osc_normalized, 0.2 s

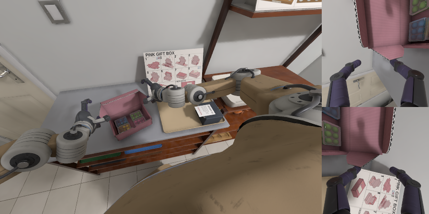R 495 -198 197, 87 16 -46, 46 3 89, 70, tips 0 -44 146, 0 43 147. L 496 69 197, 87 -19 -46, -46 5 -89, 70, tips 0 44 146, 0 -43 147. Base. Head -32 52. Camera 82 -41 599, 53 -32 -79, -52 -85 0

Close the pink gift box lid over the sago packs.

[-0.033, 0.098, -0.002, 0.000, 0.000, 0.000, -0.12, 0.000, 0.000, 0.000, 0.000, 0.000, 0.000, -0.037, -0.093, -0.002, 0.000, 0.000, 0.000, -0.12, 0.000, 0.000, 0.000, 0.000, 0.000, 0.000, 0.000, 0.000, 0.000, 0.000, 0.000]
